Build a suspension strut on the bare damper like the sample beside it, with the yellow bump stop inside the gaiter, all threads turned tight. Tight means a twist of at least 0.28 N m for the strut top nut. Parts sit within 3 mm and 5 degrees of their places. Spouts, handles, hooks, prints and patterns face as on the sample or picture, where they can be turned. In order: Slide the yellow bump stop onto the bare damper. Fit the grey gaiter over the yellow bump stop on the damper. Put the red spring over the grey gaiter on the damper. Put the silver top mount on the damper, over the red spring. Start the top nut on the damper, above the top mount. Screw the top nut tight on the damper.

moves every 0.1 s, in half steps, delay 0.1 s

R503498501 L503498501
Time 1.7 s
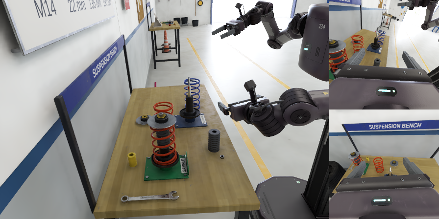C527 R568550553408534484482499598110e674572604 L561585427491518598598485511110e648549351

B501499503
B505497512
R503500501 B510494523
B515491535
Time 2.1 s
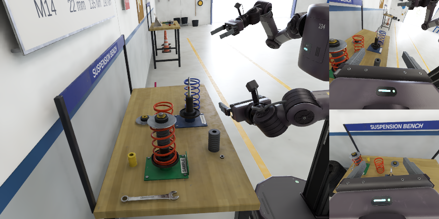C527 R566549551408534481480499598110e672572604 L561585424489518598598485514110e649549351

B519488545
B523486554
B526485561
B529484567
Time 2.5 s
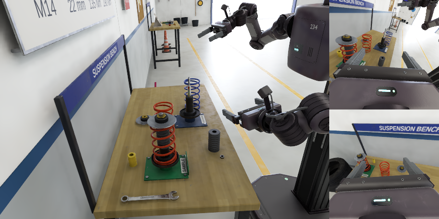C527 R544550535413534466463499593110e638572606 L561585410472518594594485531110e661549353

B531482572
B532482575
B533482576
B532482575
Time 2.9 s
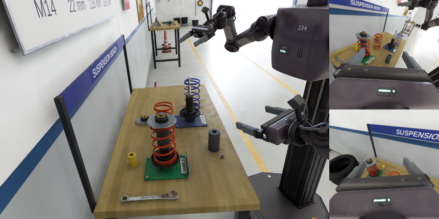C527 R520550509423534446443499582110e595572599 L566585391451518585584485552110e677549359

B531482572
B529483567
B526485562
B523487555
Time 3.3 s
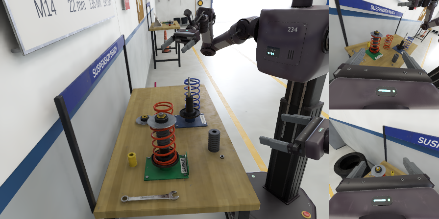C527 R504550481436534431427499568110e559572585 L574585376434518573572485568110e690549367

B520489546
B515491535
B510493525
B505496514
